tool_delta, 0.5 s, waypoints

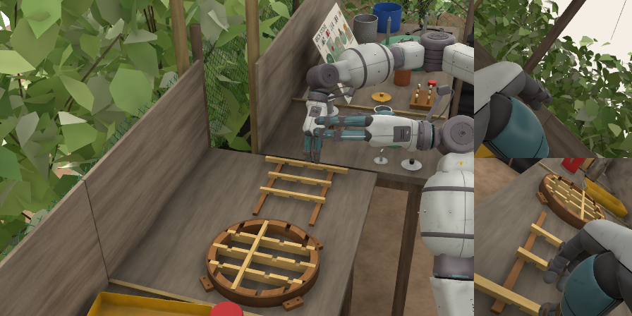R 201 1051 1582, -3 100 -6, -39 -7 -92, 26, tips 21 35 153, 34 81 154, 9 81 154. L 199 670 1138, -75 19 64, 66 29 69, 119, tips 21 13 152, 30 -130 154, 6 -130 154. Camera 1123, -3 55 83, 100 5 0

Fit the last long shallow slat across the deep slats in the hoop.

R501492515501501495499t500501500i500499500m500499500 L500500500
